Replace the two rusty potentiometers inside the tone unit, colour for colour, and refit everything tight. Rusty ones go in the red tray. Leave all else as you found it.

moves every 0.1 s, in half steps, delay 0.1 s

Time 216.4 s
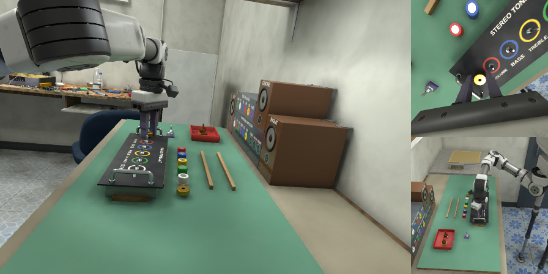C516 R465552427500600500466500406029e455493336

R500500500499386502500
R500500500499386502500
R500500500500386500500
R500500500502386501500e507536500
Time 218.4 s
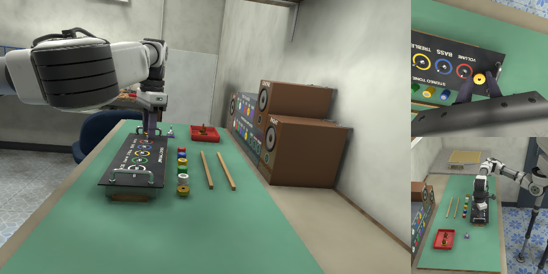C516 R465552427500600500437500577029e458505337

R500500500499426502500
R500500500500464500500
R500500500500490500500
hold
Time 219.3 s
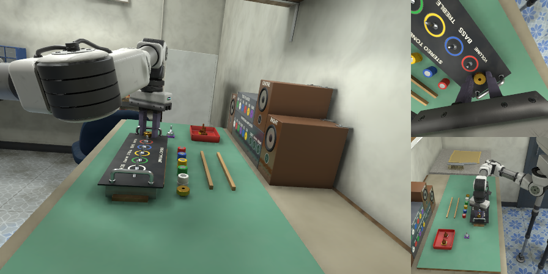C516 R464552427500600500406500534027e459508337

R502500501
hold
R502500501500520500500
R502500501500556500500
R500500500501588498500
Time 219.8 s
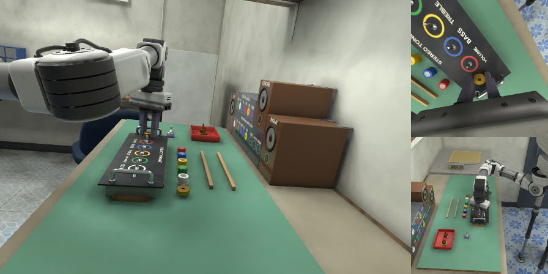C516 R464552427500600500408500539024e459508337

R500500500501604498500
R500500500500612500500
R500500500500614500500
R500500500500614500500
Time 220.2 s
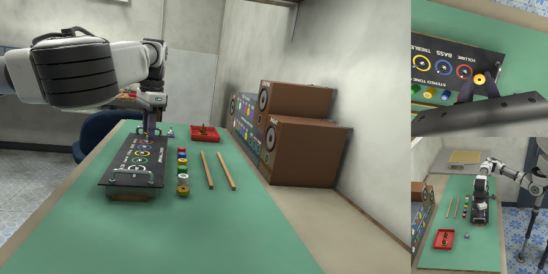C516 R464552427500600500456500590024e458504337

R500500500498614499500
R500500500498614499500
R500500500498614499500
R499500502500614500500
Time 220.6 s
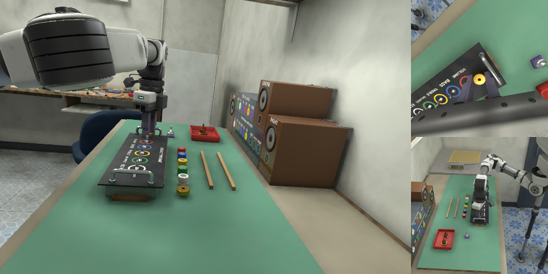C516 R464552427500600500537500593024e456498336

R499500502500614500500
R499500502498614499500
R499500502498614499500
R499500502501612498500e492476501
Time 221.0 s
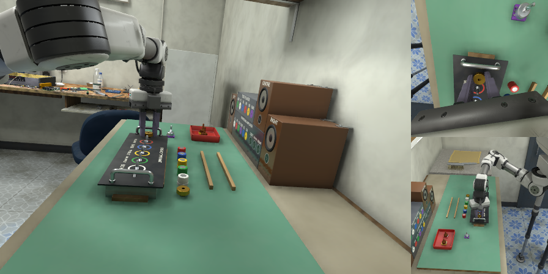C516 R464552427500600500594500535024e454491336

R499500502501612498500e500502497
R500500500501614498500e500502500
R500500503498614499500e500496500
R502500501498614499500e502502501
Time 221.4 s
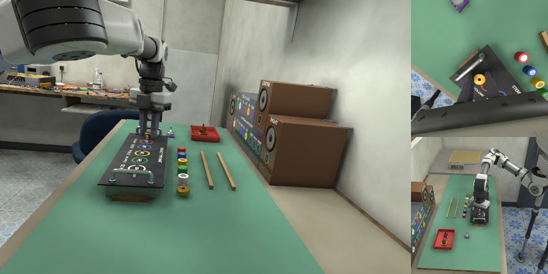C516 R464552427500600500589500454024e454488336

R502500501500614497500e499496502
R502500501500614497500e503506500
R502500501500614497500e502502501
R502500501498614499500e500498503
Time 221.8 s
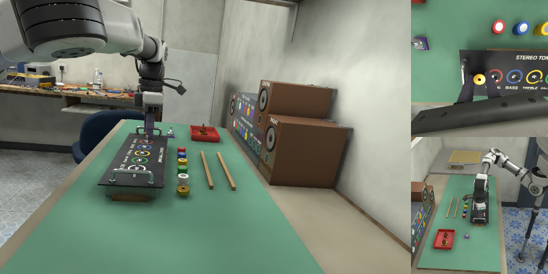C516 R464552427500600500526500403024e454488336

R500500500498614499500e500500500
R500500500498614499500
R500500500498614499500e502500501
R500500500498608499500e504508501
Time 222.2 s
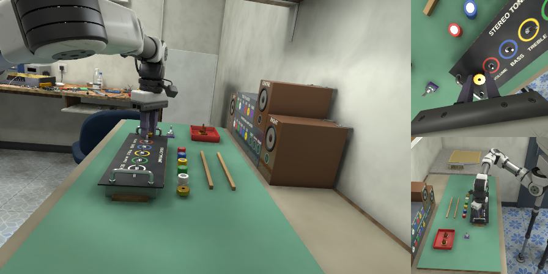C516 R464552427500600500446500416024e453487337

R500500500500600500500
R500500500500574500500
R500500500500536500500
hold
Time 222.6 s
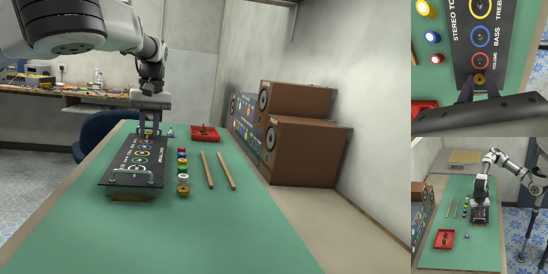C516 R464552427500600500404500471024e453486337

hold
R500500500500500500510
R500500500500500500505
hold
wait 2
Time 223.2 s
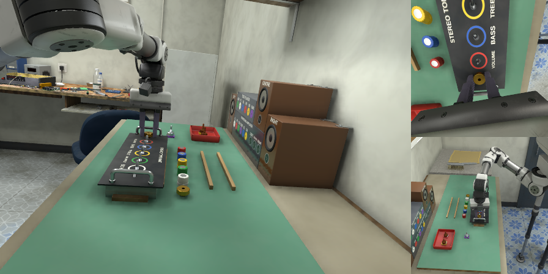C516 R464552427500600500403500475028e453486337

hold
R500500500500494500500
R500500500500460500500
R500500500500422500500
R500500500500400500500
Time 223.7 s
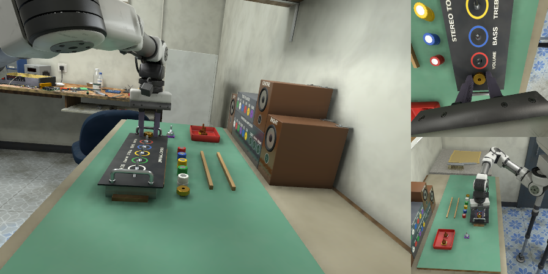C516 R464552427500600500407500464029e453487337

R500500500500390500500e512542497
R500500500500386500500
R500500500500386500500
R500500500499388502500
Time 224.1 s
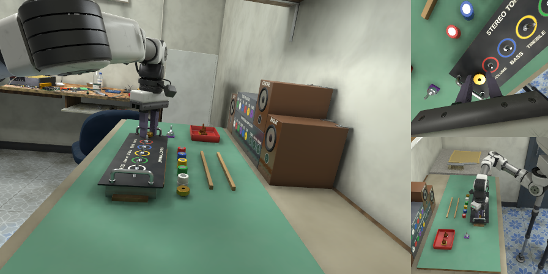C516 R464552427500600500459500409029e455494336

R500500500499386502500
R500500500500386500500
R500500500502386501500
R500500500500386500500
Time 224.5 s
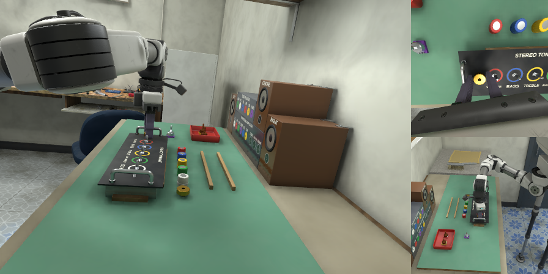C516 R464552427500600500540500409029e457500336

R502500501500386500500
R500500500499388502500e508532506
R500500500499388502500e505520504
R500502500500386500500e497488498
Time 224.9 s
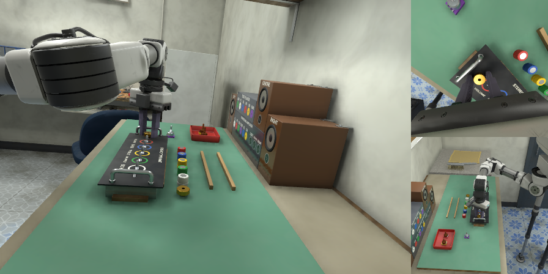C516 R464552427500600500595500468029e458506337

R500500500500386500500
R500498500500386500500
R500500500500386503500e502510501
R500502500500386503500e497486498
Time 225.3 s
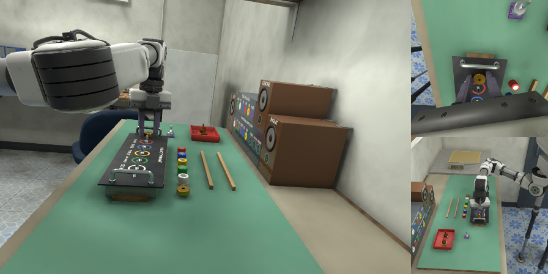C516 R464552427501600500587500549029e458506337

R500500500500386500500
R500500500500386500500
R500500500499386502500e503512502
R500500500499388502500e498488499
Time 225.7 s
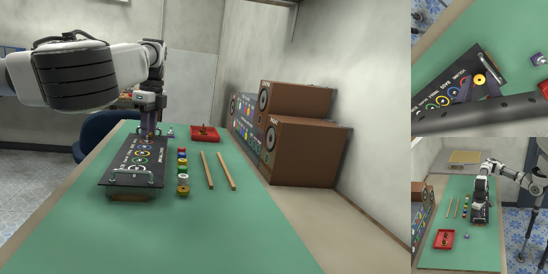C516 R464552427500600500522500598029e458506337

R500500500500388500500
R500500500500386500500
R500500500500386500500
R500500500499392502500
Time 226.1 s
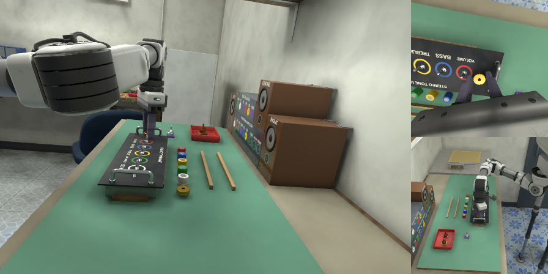C516 R464552427500600500443500582029e458507337

R500500500499406502500
R502500501500442500500
hold
hold
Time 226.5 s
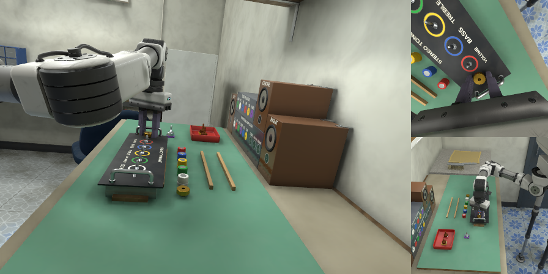C516 R464552427500600500405500531029e459510338

R498500499500500500500
hold
R500500500500500500471
hold
hold
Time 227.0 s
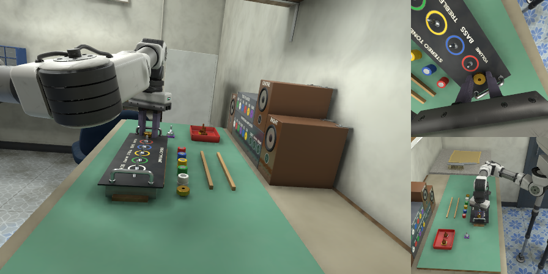C516 R464552427500600500404500529029e459510338

hold
R500500500500508500500
R500500500500540500500
R500500500500576500500
